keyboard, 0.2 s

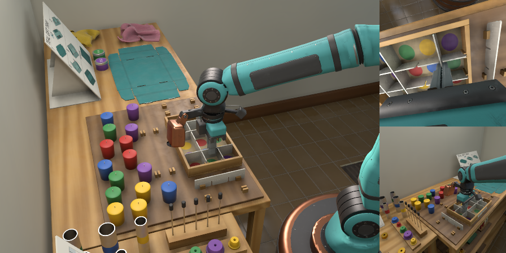R 57 781 921, 0 100 0, 30 0 -95, 1. Camera 827, -1 60 80, 100 1 0

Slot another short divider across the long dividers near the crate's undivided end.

> f1 z21
